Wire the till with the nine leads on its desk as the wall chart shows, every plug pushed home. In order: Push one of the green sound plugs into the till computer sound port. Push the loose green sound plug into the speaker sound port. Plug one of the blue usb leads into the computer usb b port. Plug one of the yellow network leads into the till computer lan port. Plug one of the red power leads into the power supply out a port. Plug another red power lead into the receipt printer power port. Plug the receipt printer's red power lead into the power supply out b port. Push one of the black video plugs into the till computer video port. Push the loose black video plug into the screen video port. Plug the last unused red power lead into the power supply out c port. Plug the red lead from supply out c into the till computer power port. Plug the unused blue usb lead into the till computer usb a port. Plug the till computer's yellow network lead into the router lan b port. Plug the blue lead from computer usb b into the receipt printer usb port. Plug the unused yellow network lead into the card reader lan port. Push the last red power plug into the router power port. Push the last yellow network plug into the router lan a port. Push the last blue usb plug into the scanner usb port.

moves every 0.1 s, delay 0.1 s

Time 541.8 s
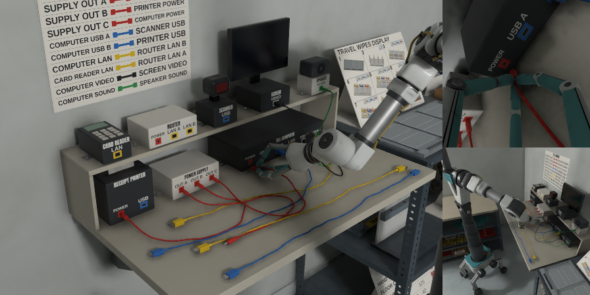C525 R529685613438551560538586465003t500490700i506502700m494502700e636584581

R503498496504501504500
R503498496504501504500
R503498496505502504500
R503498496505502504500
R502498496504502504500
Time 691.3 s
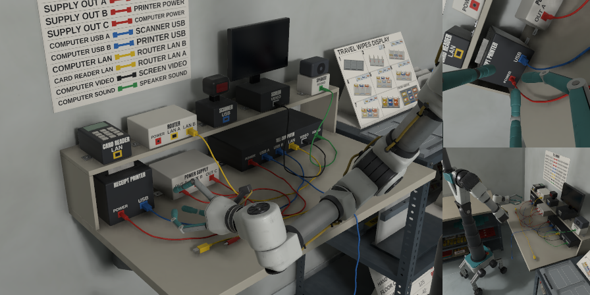C525 R477664523437529572514595474035t500460700i513508700m486507699e593645527

R523483472
R517487479
R510492488
R505496494
hold
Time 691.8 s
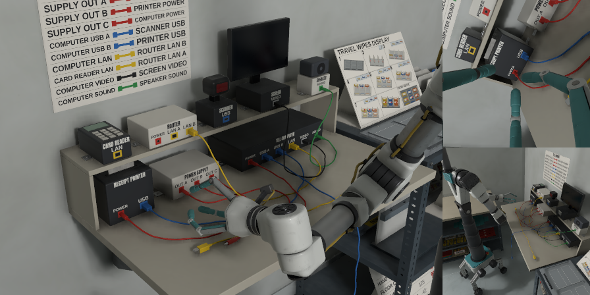C525 R485659514437529572514596474035t500460700i513508700m486507699e594646524

hold
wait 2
R499498498500499501500
R495496498500497502500
R491493498501496504500
R488490497501494506500e502497507
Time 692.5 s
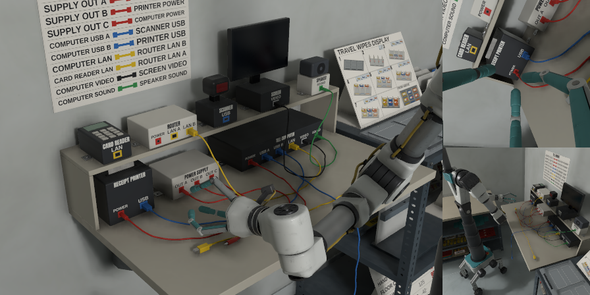C525 R484658513435528571513596474035t500460700i513508700m486507699e594646525

R484487496501492508500e504497509
R481484494501489510500e505497511
R479481492501487511500e504495514
R477478489501485512500e504494516
R476476485501483512500e504492518
